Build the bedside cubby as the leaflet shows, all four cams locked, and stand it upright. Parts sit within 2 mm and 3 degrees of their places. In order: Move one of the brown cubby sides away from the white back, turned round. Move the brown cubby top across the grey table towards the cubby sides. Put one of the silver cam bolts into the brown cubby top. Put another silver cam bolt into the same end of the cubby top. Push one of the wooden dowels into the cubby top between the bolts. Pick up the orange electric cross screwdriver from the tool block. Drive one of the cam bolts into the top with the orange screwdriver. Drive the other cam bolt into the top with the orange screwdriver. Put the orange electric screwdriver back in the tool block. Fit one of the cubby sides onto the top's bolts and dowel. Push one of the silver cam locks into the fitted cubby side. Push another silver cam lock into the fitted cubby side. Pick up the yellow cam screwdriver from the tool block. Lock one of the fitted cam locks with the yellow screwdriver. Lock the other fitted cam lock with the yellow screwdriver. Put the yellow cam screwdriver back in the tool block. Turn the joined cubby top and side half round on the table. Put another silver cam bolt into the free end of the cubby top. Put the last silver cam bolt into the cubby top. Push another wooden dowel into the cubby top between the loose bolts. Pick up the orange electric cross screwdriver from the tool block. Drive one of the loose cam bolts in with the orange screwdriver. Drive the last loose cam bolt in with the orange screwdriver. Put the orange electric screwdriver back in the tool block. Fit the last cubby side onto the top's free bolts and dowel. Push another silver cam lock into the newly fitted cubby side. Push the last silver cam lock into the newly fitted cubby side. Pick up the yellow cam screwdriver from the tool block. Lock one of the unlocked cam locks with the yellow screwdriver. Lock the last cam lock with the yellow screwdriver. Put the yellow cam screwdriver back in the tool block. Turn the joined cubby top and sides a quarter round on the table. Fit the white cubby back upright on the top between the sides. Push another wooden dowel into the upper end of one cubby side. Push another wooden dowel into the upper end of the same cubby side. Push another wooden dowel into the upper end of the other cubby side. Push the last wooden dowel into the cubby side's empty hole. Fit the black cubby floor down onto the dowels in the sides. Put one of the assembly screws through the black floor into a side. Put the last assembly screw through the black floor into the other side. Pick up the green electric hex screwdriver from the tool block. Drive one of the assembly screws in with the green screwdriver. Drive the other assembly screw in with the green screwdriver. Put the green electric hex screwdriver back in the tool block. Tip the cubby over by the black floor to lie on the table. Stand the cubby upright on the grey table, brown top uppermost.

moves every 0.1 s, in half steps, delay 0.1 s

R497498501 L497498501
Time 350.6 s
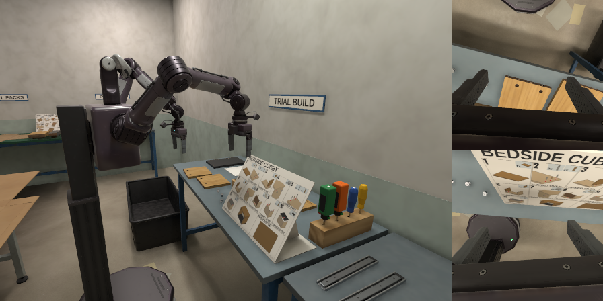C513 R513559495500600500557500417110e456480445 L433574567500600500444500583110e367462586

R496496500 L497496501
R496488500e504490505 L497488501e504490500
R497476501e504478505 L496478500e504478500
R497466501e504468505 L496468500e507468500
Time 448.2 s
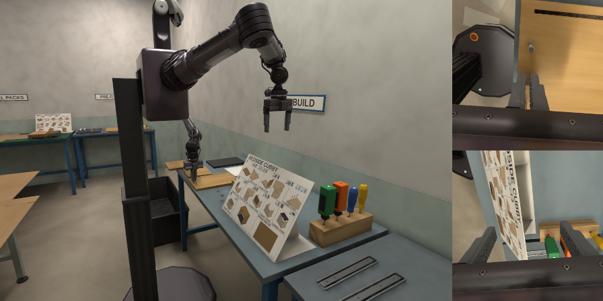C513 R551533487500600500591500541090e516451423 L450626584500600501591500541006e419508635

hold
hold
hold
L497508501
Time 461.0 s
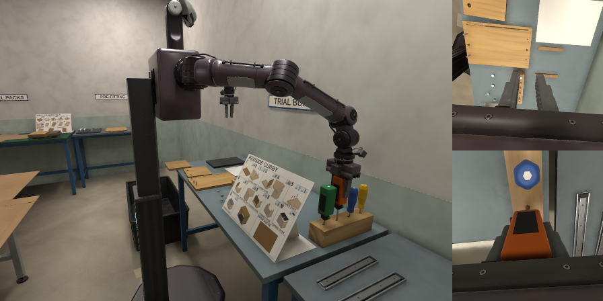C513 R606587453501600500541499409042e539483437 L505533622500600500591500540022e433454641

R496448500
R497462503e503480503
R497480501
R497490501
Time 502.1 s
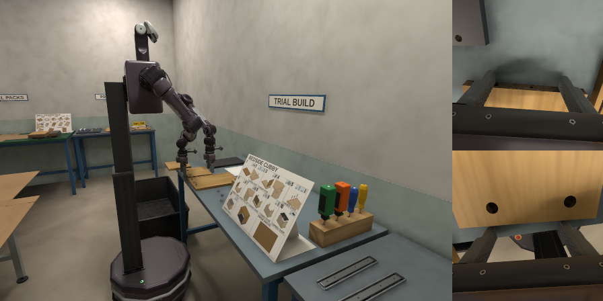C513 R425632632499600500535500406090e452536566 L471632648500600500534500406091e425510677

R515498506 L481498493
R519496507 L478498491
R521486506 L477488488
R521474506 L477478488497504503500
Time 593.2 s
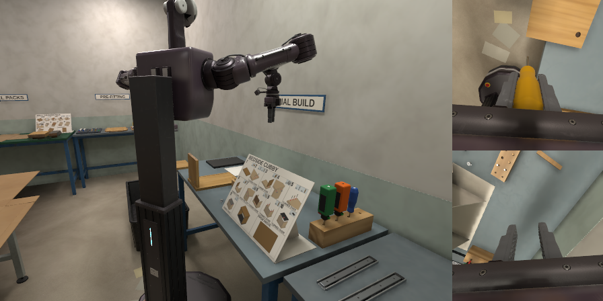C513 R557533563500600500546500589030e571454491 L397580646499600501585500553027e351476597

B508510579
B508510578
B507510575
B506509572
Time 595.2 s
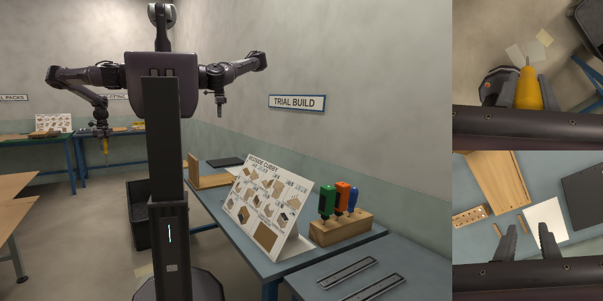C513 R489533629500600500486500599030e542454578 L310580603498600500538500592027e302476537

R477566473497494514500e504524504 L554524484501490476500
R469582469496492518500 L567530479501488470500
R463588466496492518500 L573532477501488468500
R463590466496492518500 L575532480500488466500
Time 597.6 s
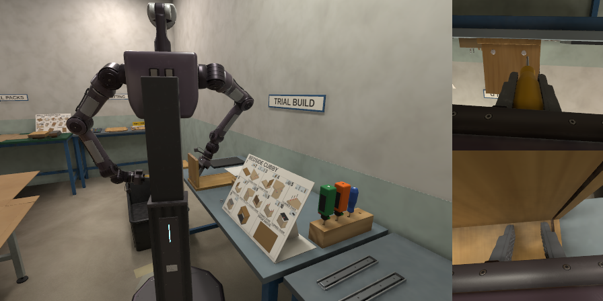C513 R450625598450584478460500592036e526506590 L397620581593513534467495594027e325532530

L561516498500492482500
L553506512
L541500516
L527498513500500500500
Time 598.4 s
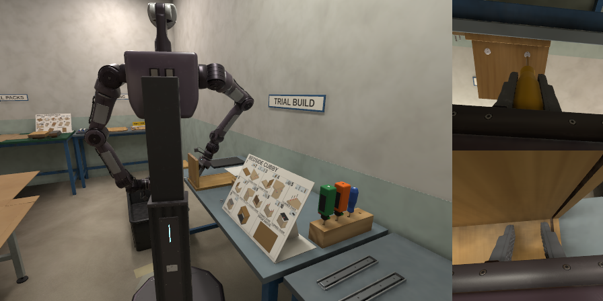C513 R450625598450584478460500592036e526506590 L414624582592500540460500592027e343544527

hold
hold
L498500500
hold
L498498500
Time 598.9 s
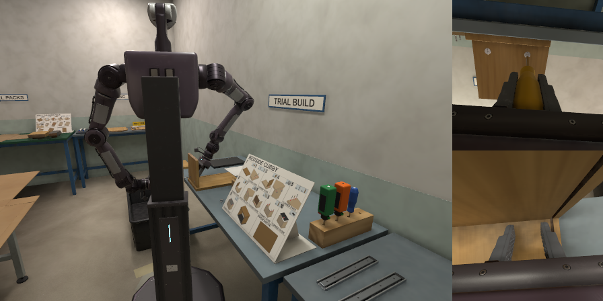C513 R450625598450584478460500592036e526506590 L414624582592500540460500592027e343544527

hold
hold
hold
R494498495 L508500499
R489498493 L516500500
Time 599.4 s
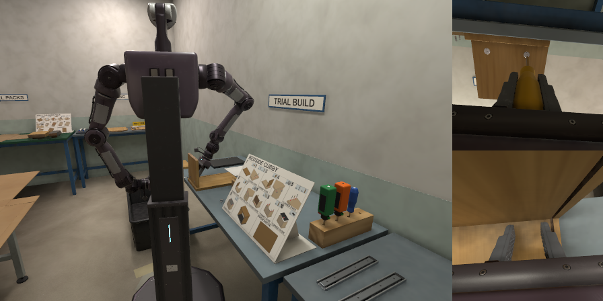C513 R450625598450584478460500592036e526506590 L414624583592500540460500592027e343544528

R489498493 L516498502
R490498495 L510498503
R494498495 L506498501
L506498501
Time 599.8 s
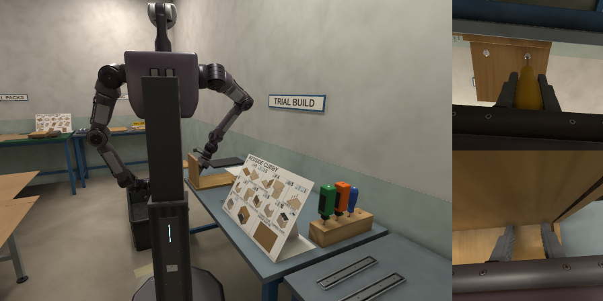C513 R449625597450584479460500592036e525506591 L417624583592499540460500592027e344544528

L506498501
L506498501502500500500
L506498501512500505500
L506498501525500511500
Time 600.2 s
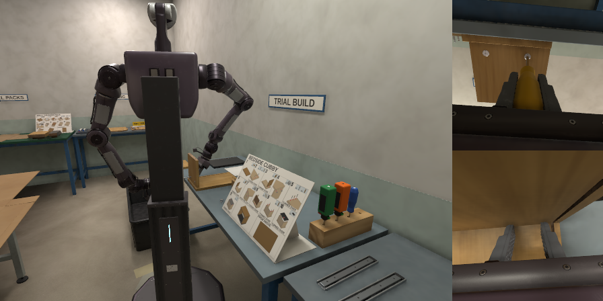C513 R449625597450584479460500592036e525506591 L418624584592499540460498592027e345545528

L506498501540500518500
L506498501552500524500
L506498501558500526500
L506498501558500526500
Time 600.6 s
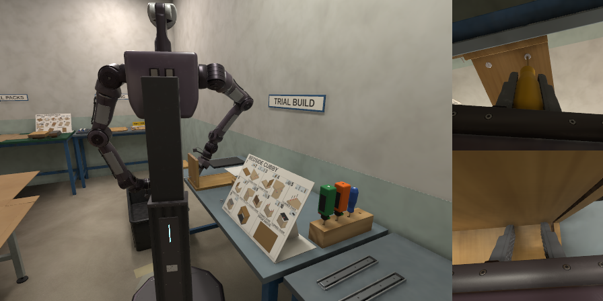C513 R449625597450584479460500592036e525506591 L418624584592499540463458583027e346545529

L506498501558502526500
L506498503560502526500
L506498501558500526500
L506498501558500526500e523508510
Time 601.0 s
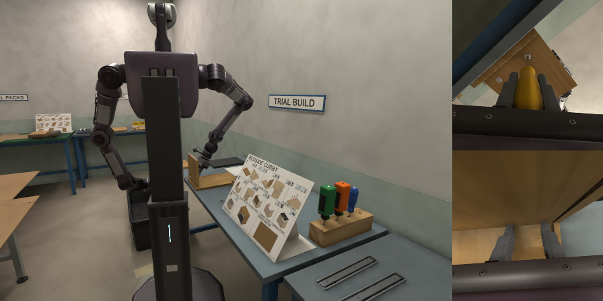C513 R449625597450584479460500592036e525506591 L418624584592499539473425561027e348546530

L506498501558500526500
L506498501558502526500
L506500501558502526500
L506500501558500526500
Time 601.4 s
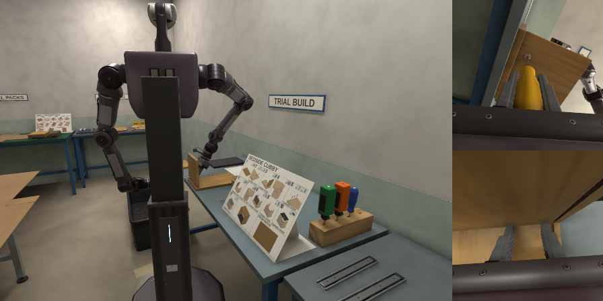C513 R449625597450584479460500592036e525506591 L418624584592500539490403523027e352547532

L508500501558500526500
L506500501560500526500
L508500501558500526500
L508500501558500526500
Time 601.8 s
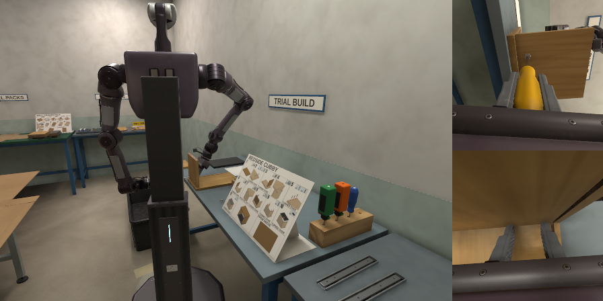C513 R449625597450584479460500592036e525506591 L418624584592499540508403479027e357548532

L506500501558500526500
L508500501558500526500
L508500501557500528500
L508500501556500526500
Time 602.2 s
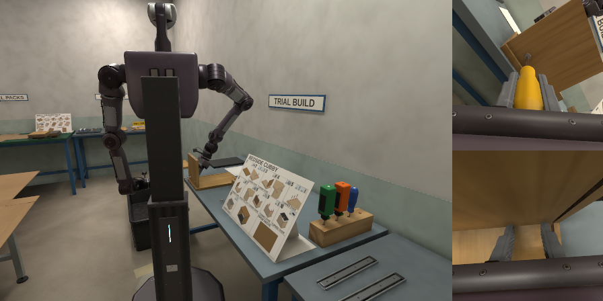C513 R449625597450584479460500592036e525506591 L418624584592500540525423441027e362549531

L506500501546500521500
L506500501533500515500
L506500501519500510500
hold
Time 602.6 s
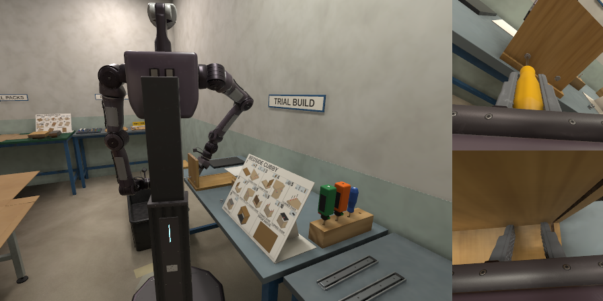C513 R449625597450584479460500592036e525506591 L418623584592500540534449421027e365550531

hold
R489498493 L514500503
R483498490 L517500506
L519500506506500503500
R481496490 L519500506512500505500
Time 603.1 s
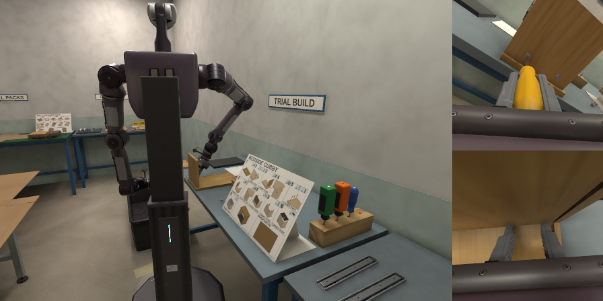C513 R449625597451585479461500592036e525506591 L418623584592500540534450420027e365550531

L519500506517500510500e503500508
L519500506525500513500e497498508
L519500506527500513500
L519500506527500513500
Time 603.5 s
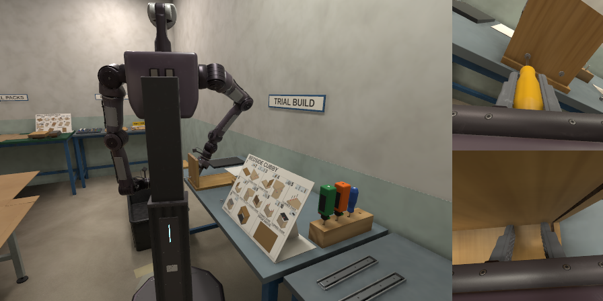C513 R449625597452585479461500592036e525506591 L418623584592500540537466414027e364550531

L519500506527500513500
L519500506527500513500e511502507
L519500506527500513500e503500506
L519500506527500513500e507500507
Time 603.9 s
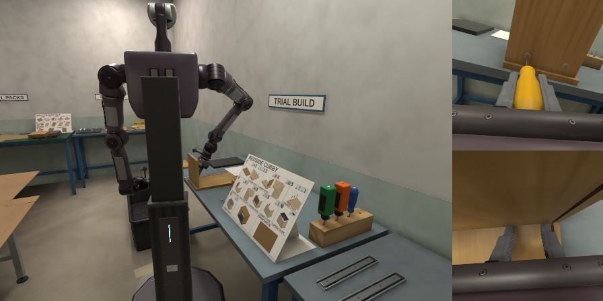C513 R449625597452585479461500592036e525506591 L418623584592500540539485409027e364550531

L519500506527500513500
L519500506527500513500
L519500506525500513500
L519500506521500510500
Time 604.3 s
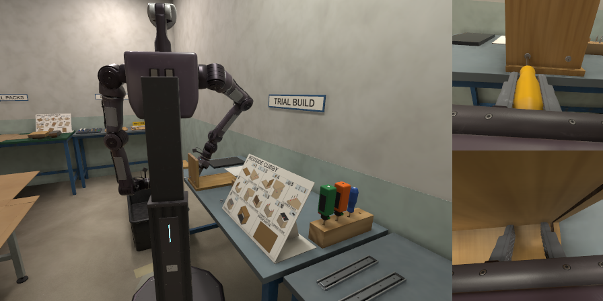C513 R449625597452585479461500592036e525506591 L418624584592500540540505408027e364550531

Le507500507
hold
hold
hold
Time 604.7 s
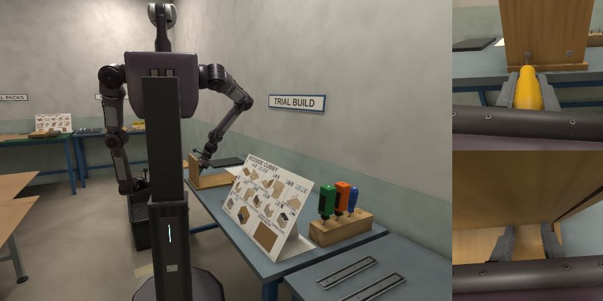C513 R449625597452585480461500592036e525506591 L418624584592500540540513409027e364550531

hold
hold
hold
hold
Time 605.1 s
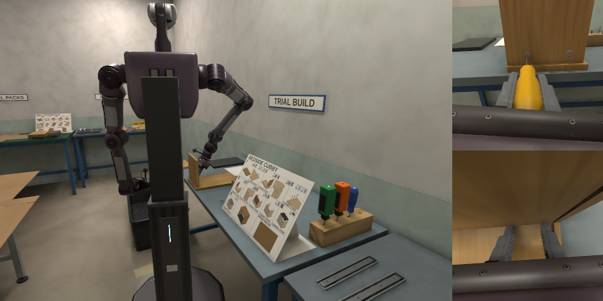C513 R449625597452585480461500592036e525506591 L418624584592501540540513409027e364550531

hold
hold
hold
hold
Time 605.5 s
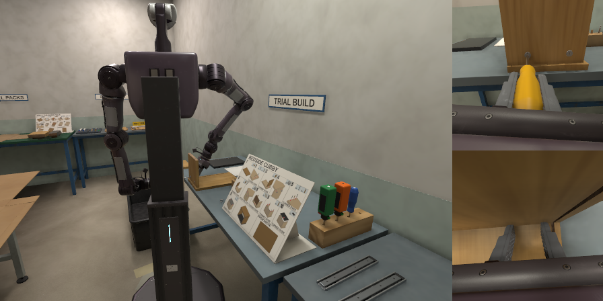C513 R449625597452585480461500592036e525506591 L418624584592501540540513409027e364550531

hold
hold
hold
hold
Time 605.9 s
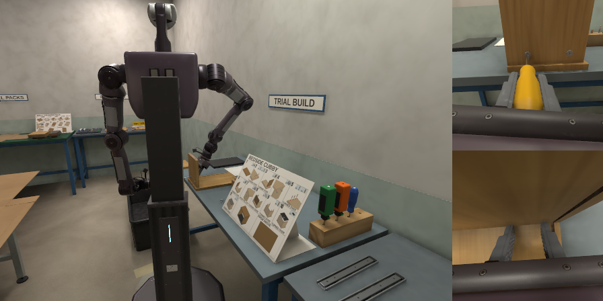C513 R449625597452585480461500592036e525506591 L418624584592501540540514409027e364550531

hold
hold
hold
hold
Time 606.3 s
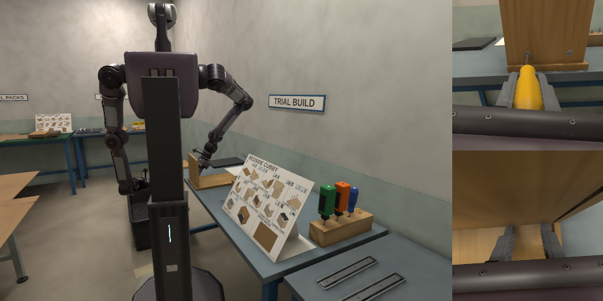C513 R449625597452585480461500592036e525506591 L418624584591501540540513409027e364550531

hold
hold
hold
hold
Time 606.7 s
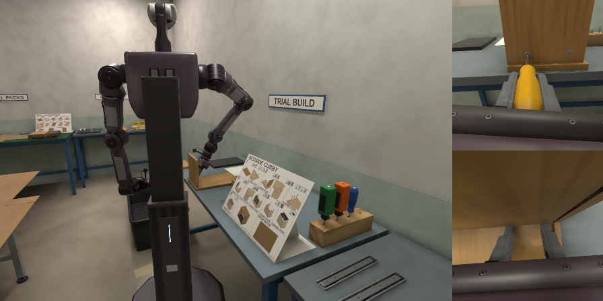C513 R449625597452585480461500592036e525506591 L418624584591501540540513409027e364550531

hold
hold
hold
hold
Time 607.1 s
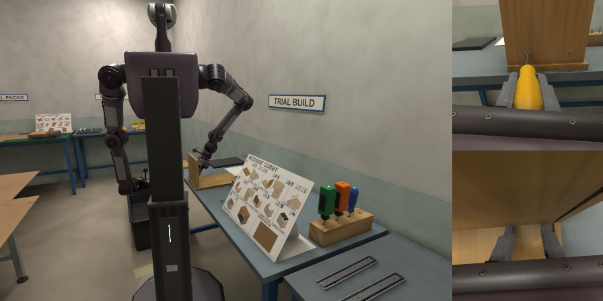C513 R449625597452585480461500592036e525506591 L418624584591501540540513409027e364550531

hold
hold
hold
hold
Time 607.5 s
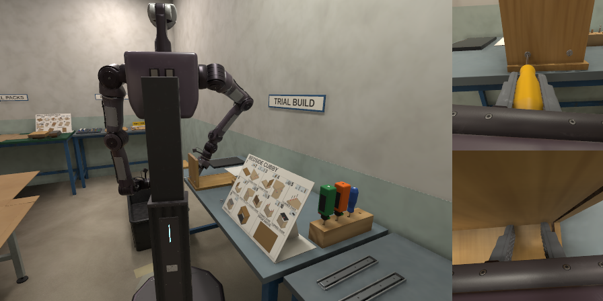C513 R449625597452585480461500592036e525506591 L418624584591501540540513409027e364550531

hold
hold
hold
hold
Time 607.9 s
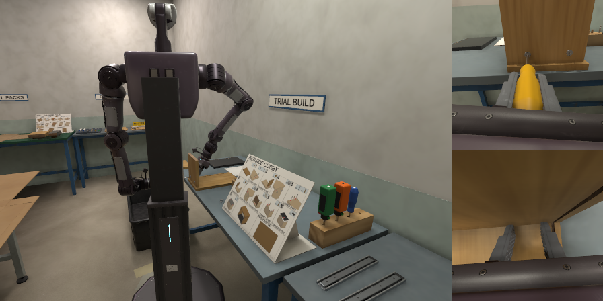C513 R449625597452585480461500592036e525506591 L418624584591501540540513409027e364550531

hold
hold
hold
hold
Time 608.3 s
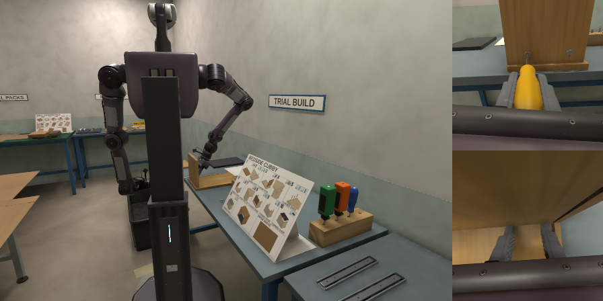C513 R449625597452585480461500592036e525506591 L418624584591501540540513409027e364550531

hold
hold
hold
hold
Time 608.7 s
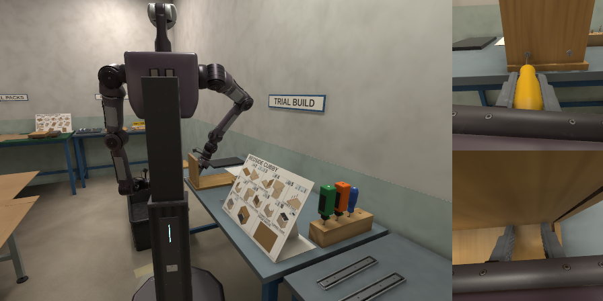C513 R449625597452585480461500592036e525506591 L418624584591501540540513409027e364550531

hold
hold
hold
hold
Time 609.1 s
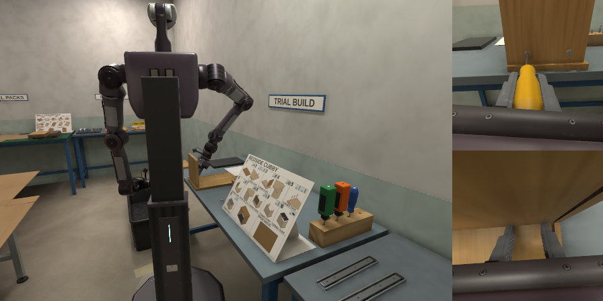C513 R449625597452585480461500592036e525506591 L418624584591501540540513409027e364550531

hold
hold
hold
hold
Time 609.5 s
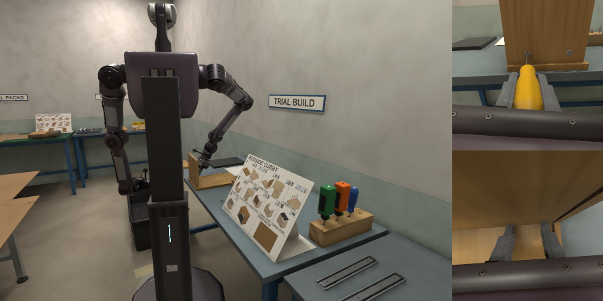C513 R449625597452585480461500592036e525506591 L418624584591501540540513409027e364550531

hold
hold
hold
hold
